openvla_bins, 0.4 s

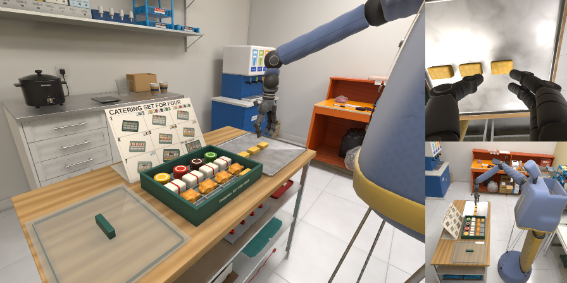R 272 -49 1142, -4 93 36, 78 -20 60, 53, tips 0 -38 177, 15 37 178, -15 37 178. Base. Camera 471, 3 -93 -37

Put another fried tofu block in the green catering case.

133 124 138 130 104 117 88 128 128 128 128 128 128 128 128 128 128 128 128
